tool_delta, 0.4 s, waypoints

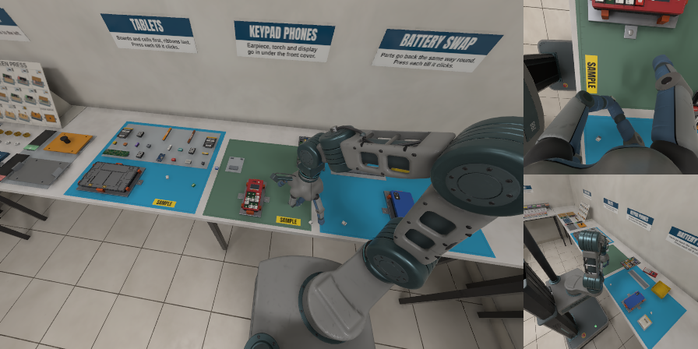R 135 618 335, 0 100 0, 76 0 65, 0, tips 0 -6 155, 98 0 156, 0 6 156, -98 0 156. Base. Camera 694, 0 81 59, 100 0 0

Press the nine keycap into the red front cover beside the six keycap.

R574425501500500449500t500528478i500500500m500459460r500500500 B500500500
